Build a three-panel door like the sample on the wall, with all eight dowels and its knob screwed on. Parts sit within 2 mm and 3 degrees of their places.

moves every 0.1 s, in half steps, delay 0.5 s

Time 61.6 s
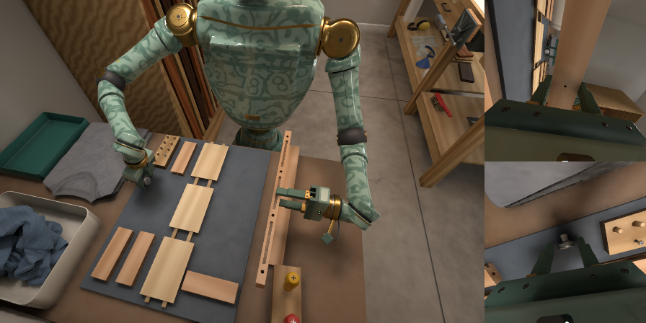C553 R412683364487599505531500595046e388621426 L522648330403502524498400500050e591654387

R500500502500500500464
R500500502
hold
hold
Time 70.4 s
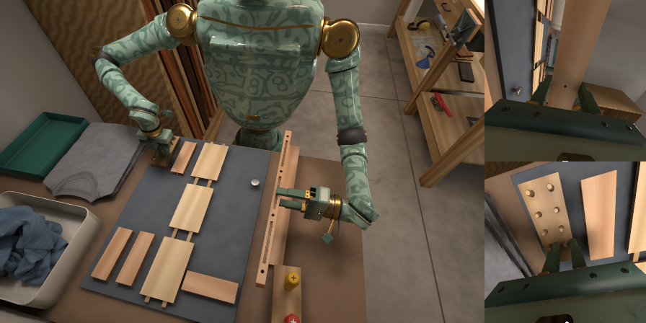C553 R425678390500600500597500476020e380613446 L522648330403502524498400500050e591654387

hold
R500484502
R500466502
R500454498
R504450491500498498500
R516440470500490490500
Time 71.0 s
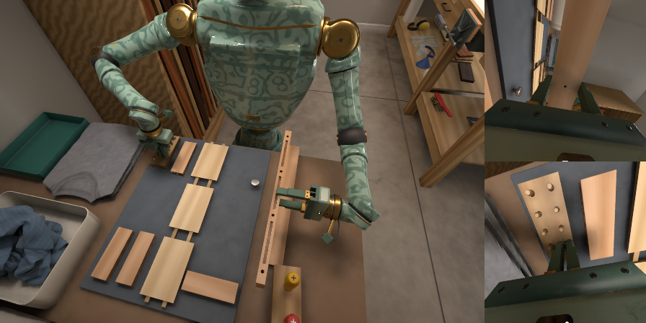C553 R425678390500600500597500476007e380613446 L522648330403502524498400500050e591654387

R529430446501482477500
R543428427498474466500
R555428418496470456500
R565432416490468447500
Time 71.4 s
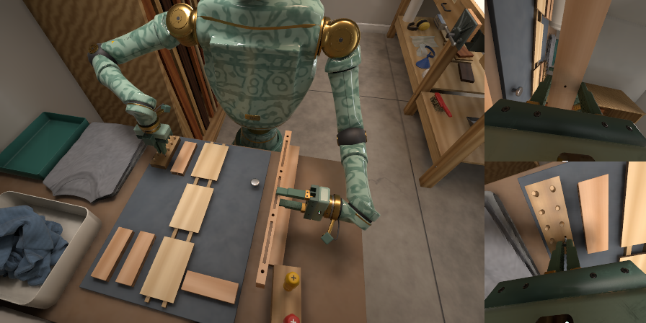C553 R425670389501600500597499477007e379610446 L522648330403502524498400500050e591654387

R572440418487470441500 L497498503
R573452426482474438500 L477498509
R569462435480478437500e533554466 L452496515500500502500
R566476446477484435500 L427494523
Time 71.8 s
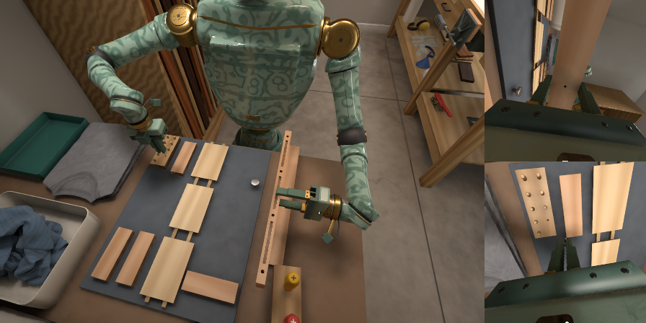C553 R433655375523597501597477494007e381610435 L522648330403502524498400500050e591654387

R560488456475490436500 L410494529501500504500
R553500463471496437500 L403494532
R547508471471502437500 L403496532
R542516476471508437500 L405494534500500500500
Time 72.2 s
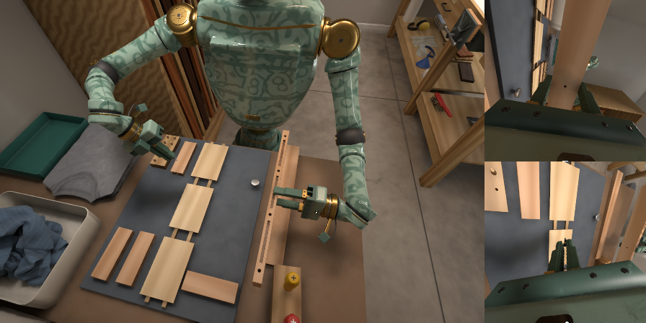C553 R448644359562578500577439517007e387617425 L517648331403501524499400500050e588655388

R538522479472512441500 L407494533500498498500
R535520484476516448500 L422494528
R532516489481516459500 L443496521498500498500
R521510493488512476500 L470498513
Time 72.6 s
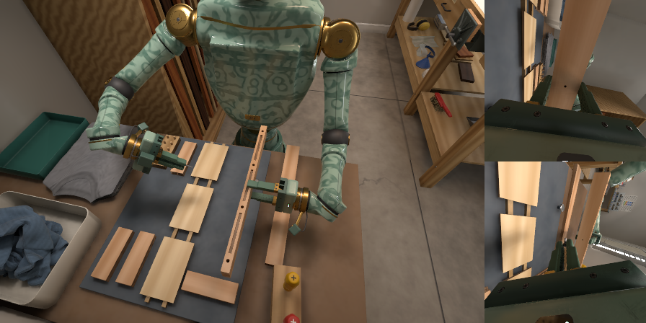C553 R459643351591542492542416535007e395632425 L498648337403500523500400500050e576659391

hold
hold
hold
hold
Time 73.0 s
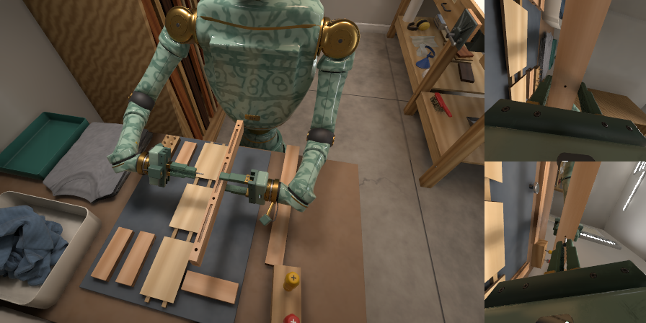C553 R466647347598503479513413548007e408649431 L481647342403501523499400500050e566660394

hold
R500498502
hold
hold
hold
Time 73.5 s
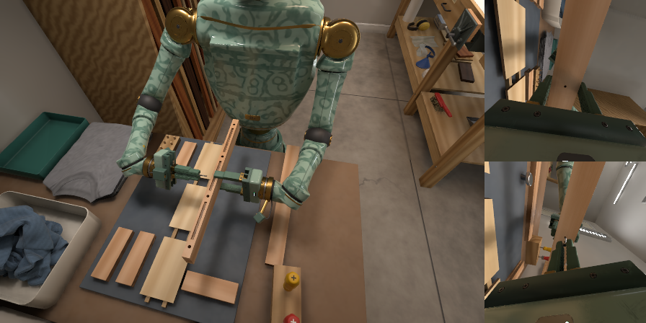C553 R467647347597499477511413549007e410650432 L480647343403502523498400501050e565661394

R509498496
R517496492500498498500
R520496489
R517498492
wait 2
R502498502
hold
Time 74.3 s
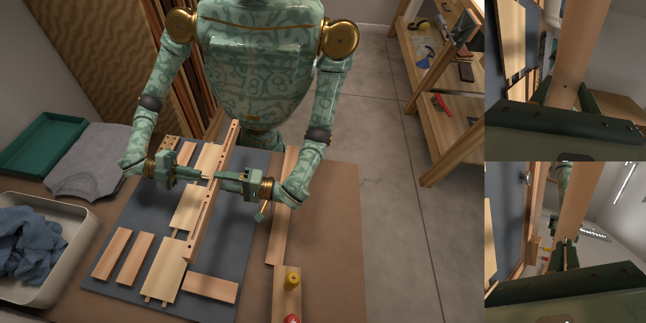C553 R469647346597498477510413549007e411651430 L480647343403502523498400501050e565661394

hold
R504500501
R506500501
R508498498
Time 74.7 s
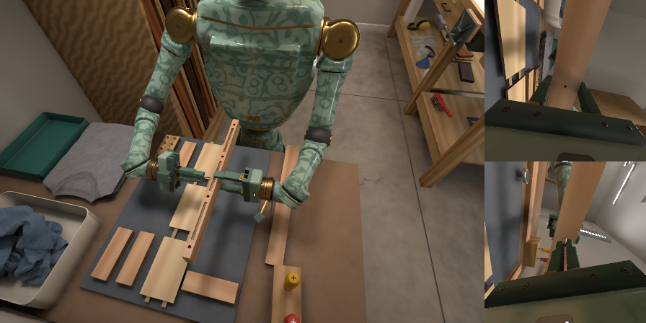C553 R471647344597498478510413549007e412651429 L480647343403502523498400501050e565661394

R510498498
R510498500
R500498502
hold
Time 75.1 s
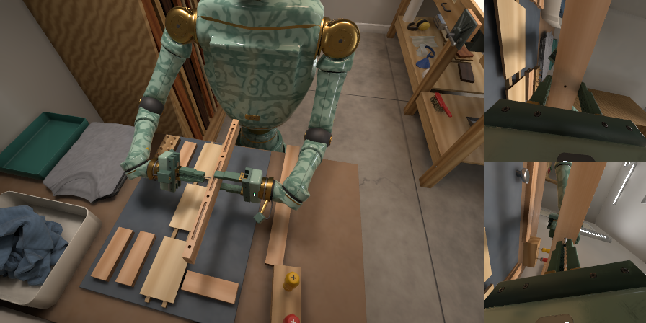C553 R472647344597498478509413549007e412651429 L480647343403502523498400501050e565661394

hold
hold
hold
hold
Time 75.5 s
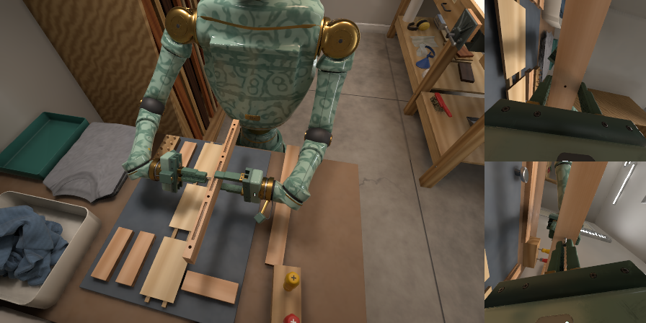C553 R473647344597498478510413549007e413651429 L481647343403502523498400501050e566661394

R497502503500502500500
R495502505
hold
hold
hold
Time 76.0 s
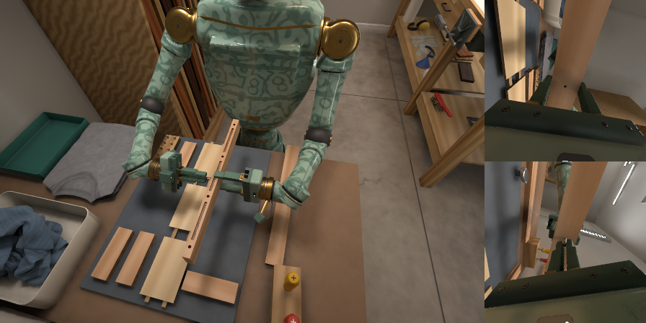C553 R473647344597498478509413549007e413651429 L480647343403502523498400501050e565661394

hold
R506500501
R510498500
R512498497
R500498502
hold
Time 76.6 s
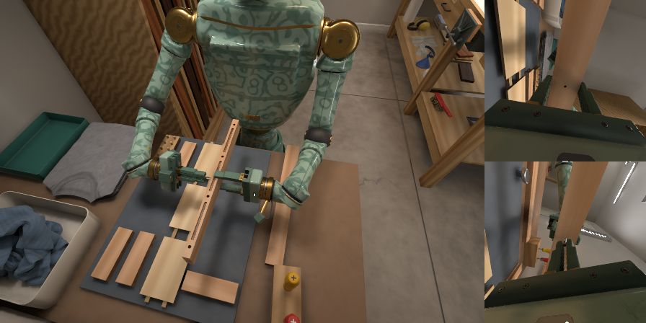C553 R472647345597498477510413549007e412651430 L480647343403502523498400501050e565661394

R498500502
hold
hold
hold
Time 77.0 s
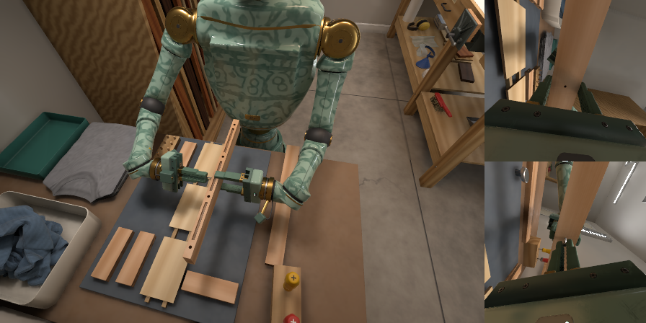C553 R473647344597498477510413549007e413652429 L480647343403502523498400501050e566661394

R496496499
R493494497
R493496497
hold
R500498500
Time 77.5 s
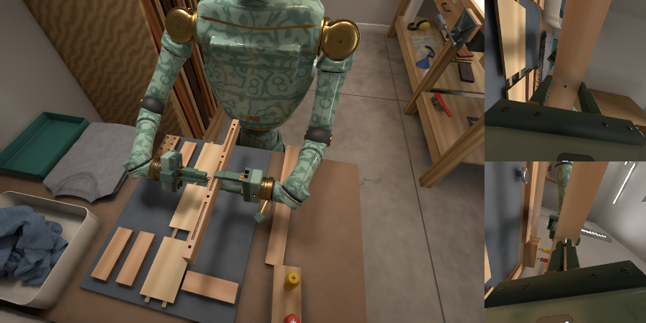C553 R473647344597498477510413549007e413652429 L480647343403502523498400501050e565661394

hold
hold
R504498501
R508498500
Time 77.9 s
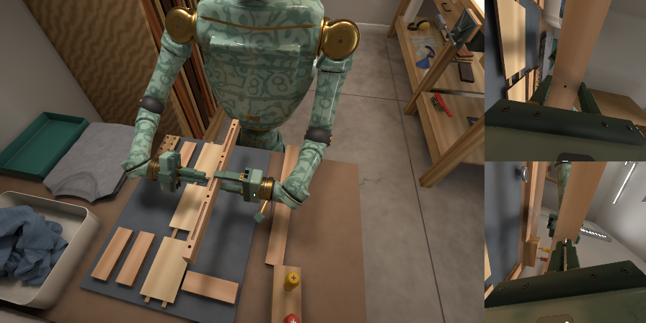C553 R472647344597498477510413549007e412651429 L480647343403502523498400501050e565661394

R510500500
R510500498
R498498502
R497498503
hold
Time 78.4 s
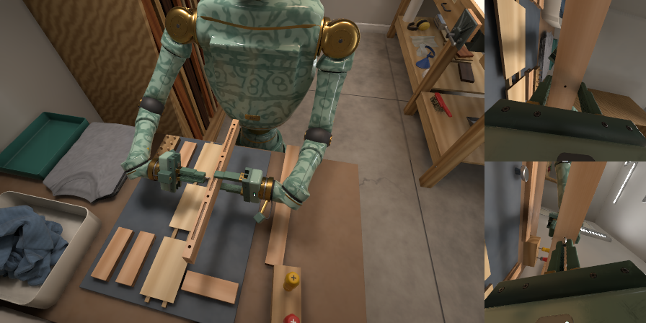C553 R472647344597498477510413549007e413651429 L480647343403502523498400501050e565661394

hold
hold
hold
R499500504500500502500
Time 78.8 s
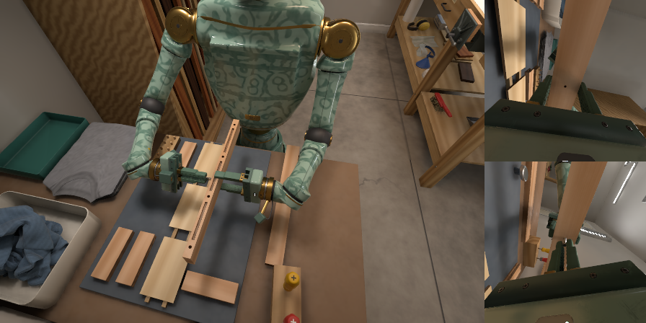C553 R472647344597498477510413549007e413651429 L480647343403502523498400501050e565661394

R495500507
hold
R499498504
R500498502
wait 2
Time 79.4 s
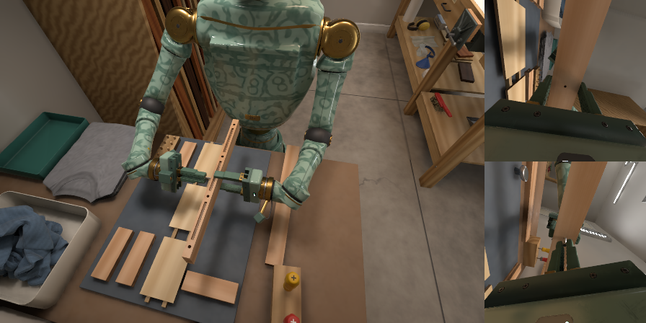C553 R472647344597499477511413549007e412651429 L480647343403502523498400501050e565661394

R504500501
R508500498
R510498498
R510498500
R498498502
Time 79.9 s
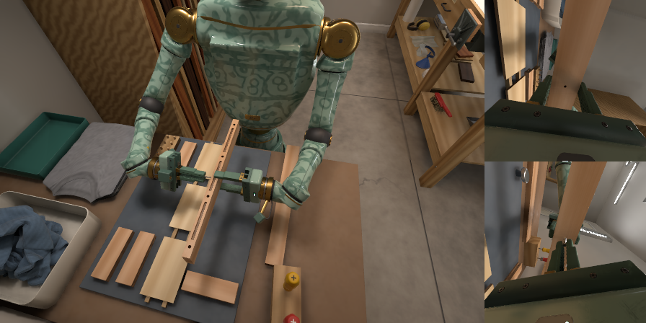C553 R472647344597499477511413549007e412651429 L480647343403502523498400501050e565661394

hold
hold
hold
hold
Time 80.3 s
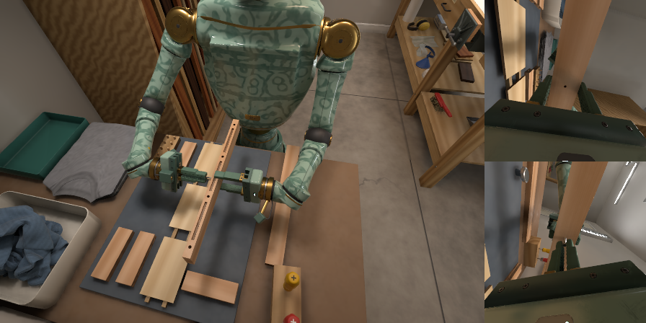C553 R473647344597499477511413549007e412651429 L480647343403502523498400501050e566661394

hold
R498500502
R494502501498500498500
hold
hold
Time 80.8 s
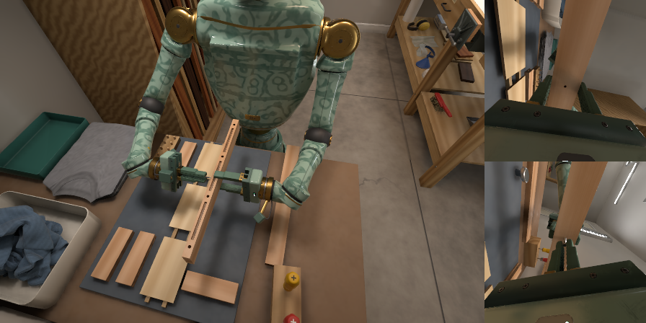C553 R473647344597499477511413549007e412651429 L480647343403502523498400501050e565661394

hold
R502500502
R506500501
R510498498
R510498498
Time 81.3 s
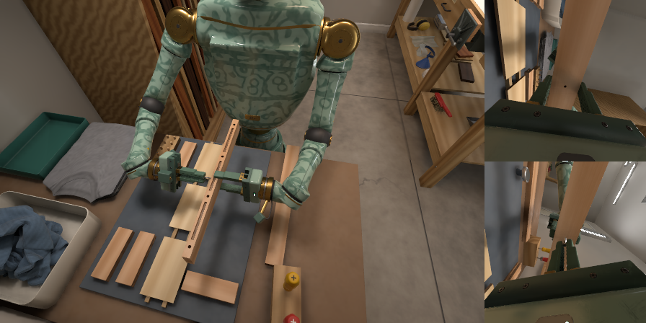C553 R472647344597498477510414550007e412651429 L480647343403502523498400501050e565661394

R500498502
hold
hold
hold
hold
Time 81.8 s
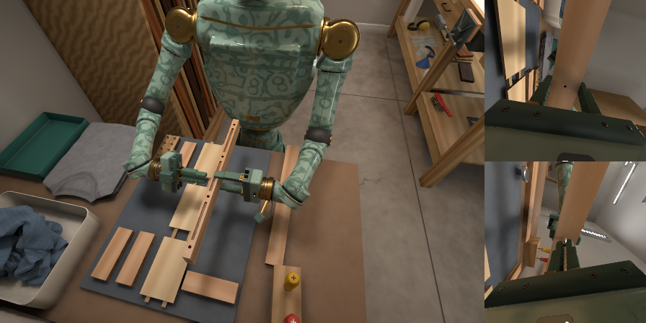C553 R473647344597498477510414550007e413651429 L480647343403502523498400501050e566661394

hold
R497500505502500500500
R495500507
hold
hold
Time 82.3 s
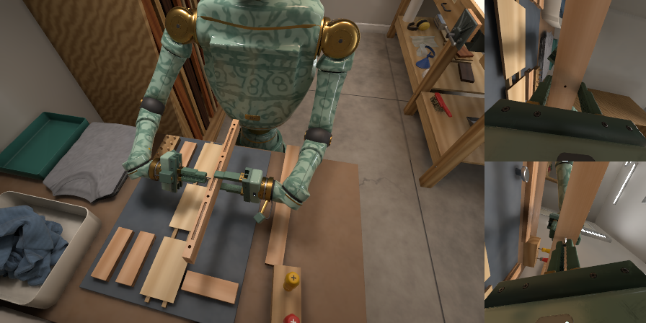C553 R473647344597498477510414550007e413651429 L480647343403502523498400501050e565661394

hold
R502500500
R506500501
R510498500
R510498500
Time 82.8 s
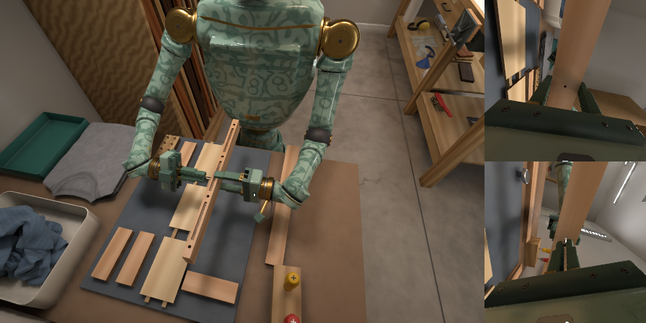C553 R472647345597498477510413549007e412651430 L480647343403502523498400501050e565661394

R500498502
hold
hold
hold
hold
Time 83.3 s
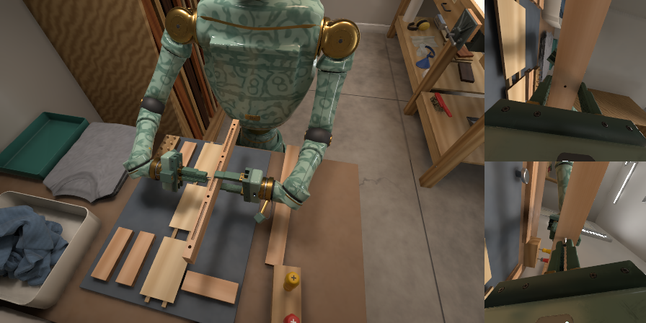C553 R473647344597498477510413549007e413652429 L480647343403502523498400501050e566661394

hold
R495496497
R492494494
R492494494
hold
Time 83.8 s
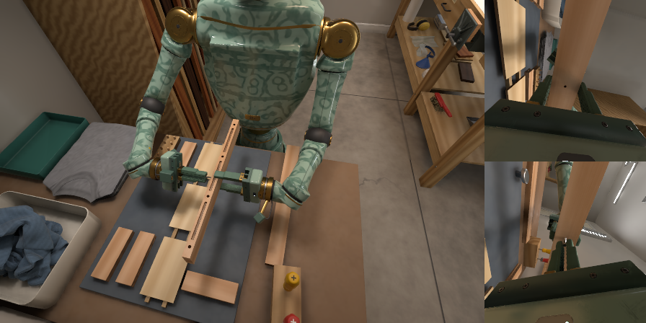C553 R473647345597498477510413549007e413652430 L480647343403502523498400501050e565661394

hold
hold
R504498501
R506498501
R510500500
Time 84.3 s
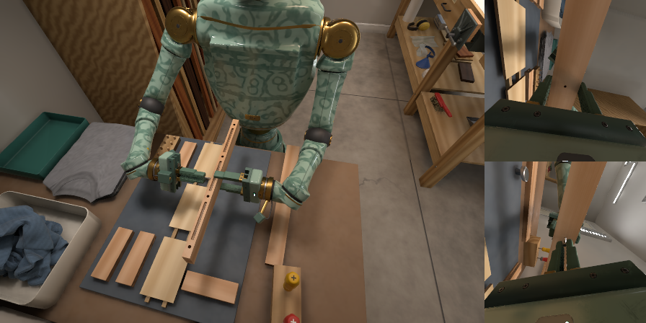C553 R472647343597498477510413549007e412651428 L480647343403502523498400501050e565661394

R510500498
R510498498
R498498502
hold
hold
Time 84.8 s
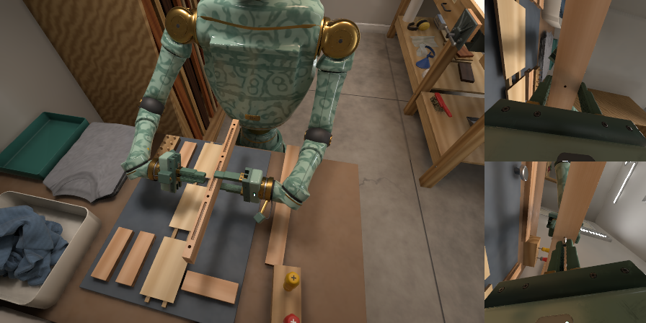C553 R473646343597498477510413549007e413651428 L480647343403502523498400501050e565661394

hold
hold
hold
R497500505498500502500
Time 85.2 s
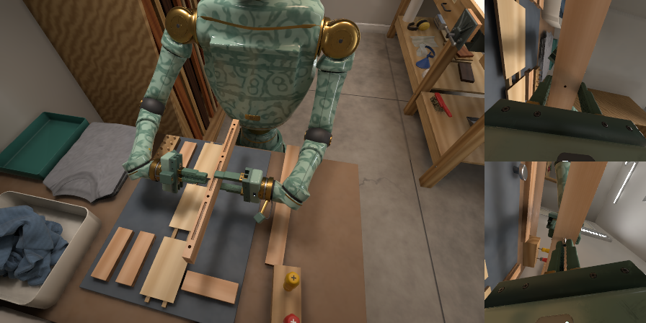C553 R473646343597498477510413549007e413651428 L480647343403502523498400501050e565661394

R495502507
hold
hold
R500498502
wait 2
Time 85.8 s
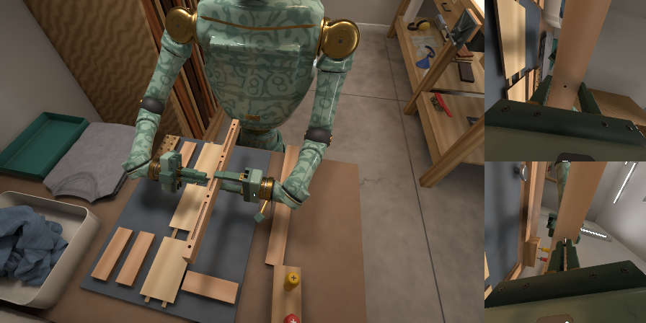C553 R472647344597499477511414549007e412651429 L480647343403502523498400501050e565661394

R504500501
R508500498
R512498497
R500498502
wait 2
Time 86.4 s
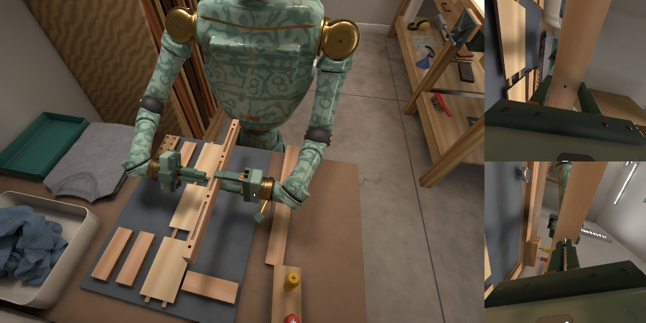C553 R472647344597499477511414549007e412651429 L480647343403502523498400501050e565661394

hold
hold
hold
hold
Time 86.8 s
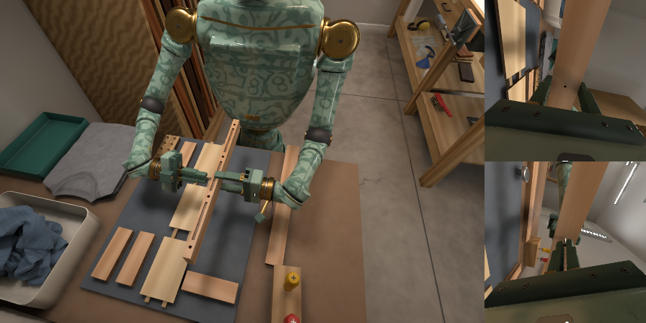C553 R473647344597499477511414549007e412651429 L480647343403502523498400501050e565661394

hold
R502498500
R504498499
hold
R504498501
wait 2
R502500500
hold
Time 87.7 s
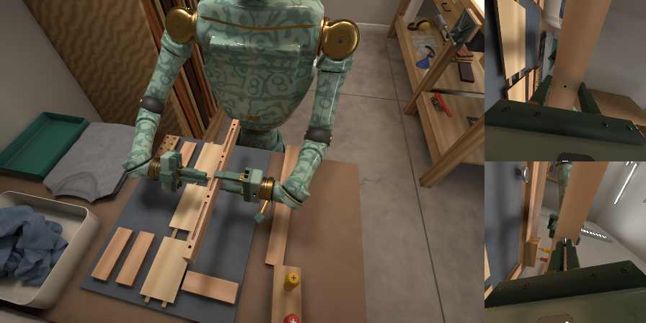C553 R473647344597499477511414549007e413651429 L480647343403502523498400501050e565661394

hold
R505498503
hold
hold
R502496502
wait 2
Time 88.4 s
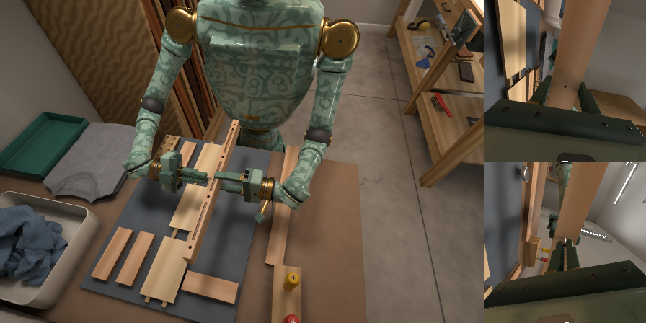C553 R473647344597499477511414549007e413651429 L480647343403502523498400501050e566661394

R504498499
hold
hold
R502498502
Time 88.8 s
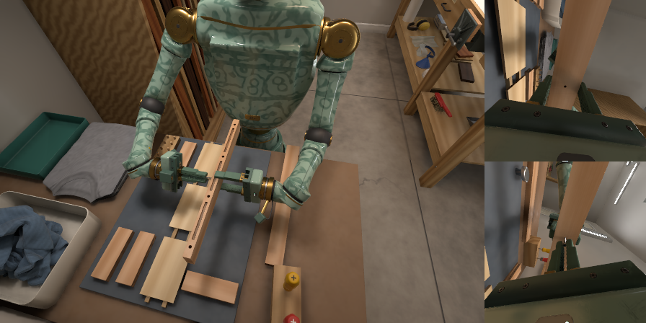C553 R473647344597499477511414549007e412651429 L480647343403502523498400501050e566661394

hold
R504498501
hold
hold
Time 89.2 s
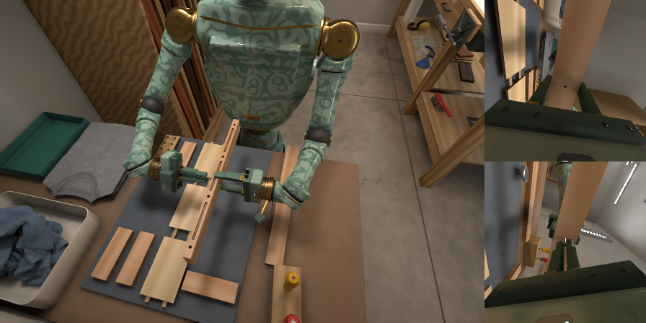C553 R473647344597499477511414549007e413651429 L480647343403502523498400501050e566661394

R502498502
R502498500
R502498498
R503500497
R504502499
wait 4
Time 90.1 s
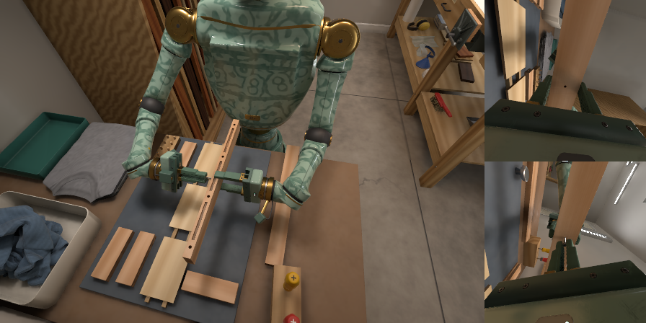C553 R473647343597499477511414549007e413651428 L480647343403502523498400501050e566661394

R502498502
hold
R502500502
R505502503
R505504503
R505502505
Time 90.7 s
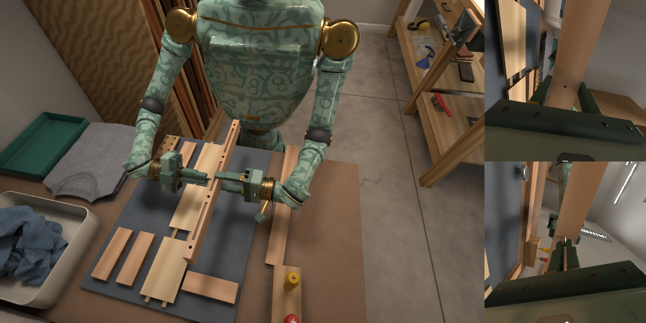C553 R473647343597499477511414549007e413651428 L480647343403502523498400501050e566661394

R503500503
R502498502
hold
hold
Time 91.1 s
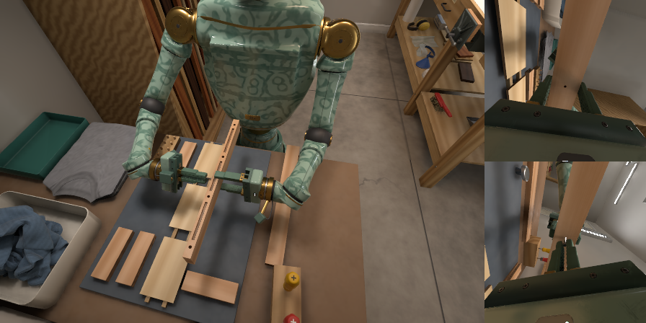C553 R473647344597499477511414549007e413651429 L481647343403502523498400501050e566661394

hold
hold
R505498503
R505498505
hold
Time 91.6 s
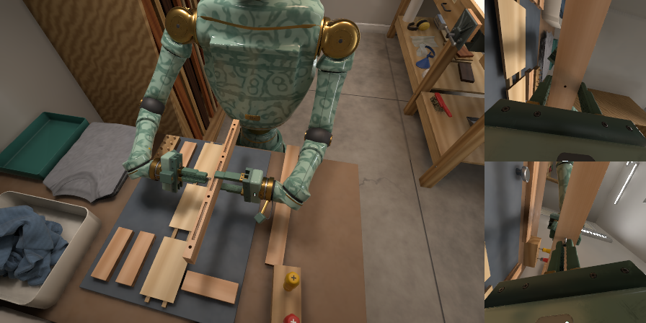C553 R473647344597499477511414549007e413651429 L480647343403502523498400501050e566661394

R502496502
hold
hold
R504500501
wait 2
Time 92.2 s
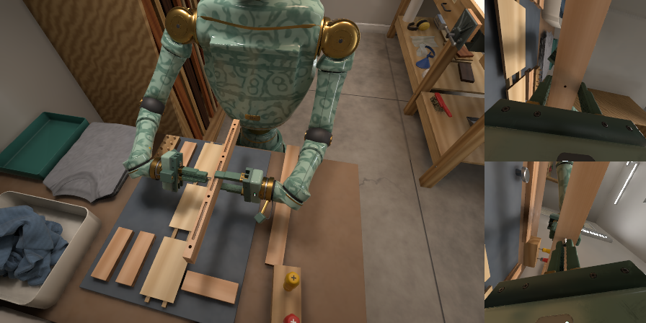C553 R473647344597499477511414549007e413651429 L480647343403502523498400501050e566661394

R502498502
hold
hold
R504498501
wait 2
R502496502
R502494502
hold
R504496499
R503496497
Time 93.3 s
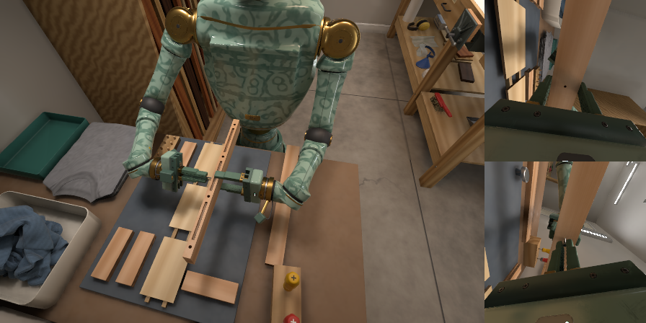C553 R473647344597499477511414549007e413651429 L480647343403502523498400501050e566661394

R503498497
R502498498
R502498500
R504498501
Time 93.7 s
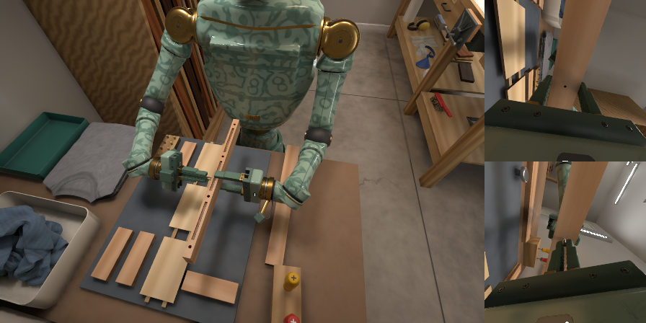C553 R473646344597499477511414549007e412651429 L480647343403501523499400501050e566661394

hold
hold
hold
hold
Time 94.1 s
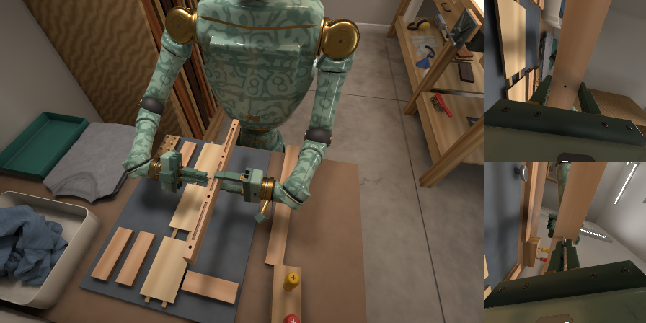C553 R473646343597499477511414549007e413651428 L480647343403502523498400501050e566661394

R504500499
R502500498
hold
R504500501
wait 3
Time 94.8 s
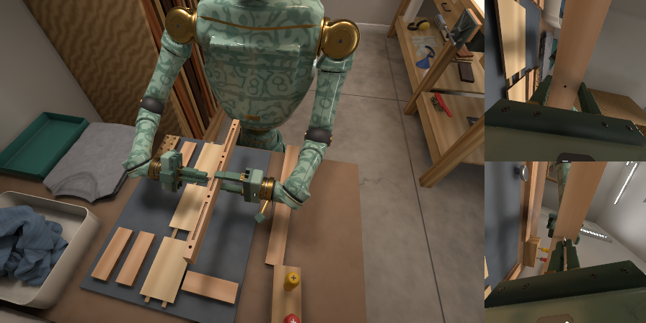C553 R473646343597499477511414549007e413651428 L481647343403502523498400501050e566661394

hold
R502500502
R502502500
R504504499
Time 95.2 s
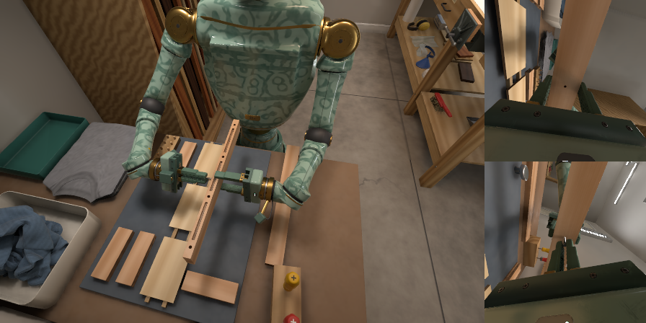C553 R473646343597499477511414549007e413651428 L481647343403502523498400501050e566661394

R504504501
R502504502
R502500502
hold
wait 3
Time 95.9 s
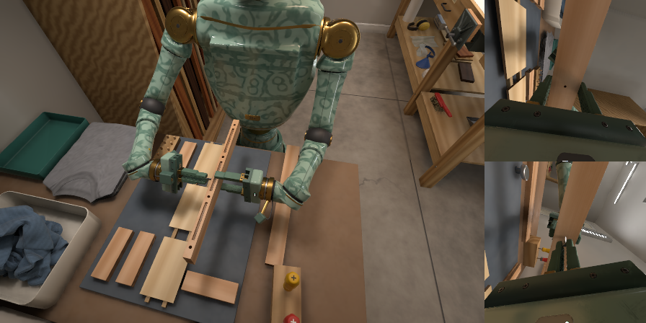C553 R473647343597499477510414549007e413651428 L481647343403502523498400501050e566661394

hold
R505502503
R505504503
R503504505
R503500503
R502496500
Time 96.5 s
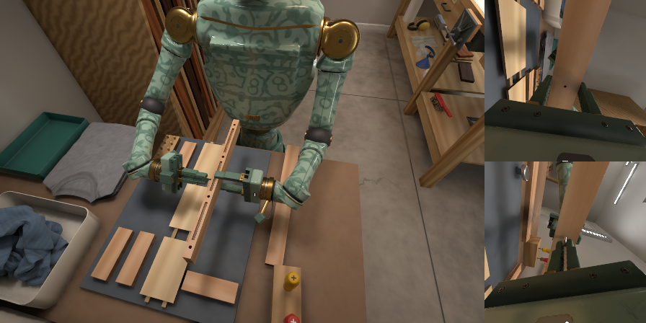C553 R473647343597499477511414549007e413651428 L480647343403502523498400501050e566661394

hold
hold
R504500501
hold
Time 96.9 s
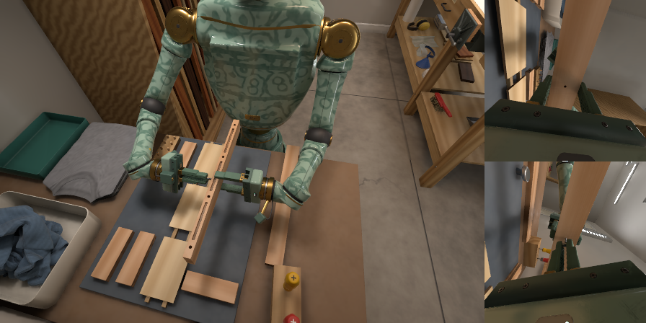C553 R473648344597499477511414549007e413652429 L480647343403502523498400501050e566661394

R503500505
R503500505
R503500505
R505500505
R505498505
hold
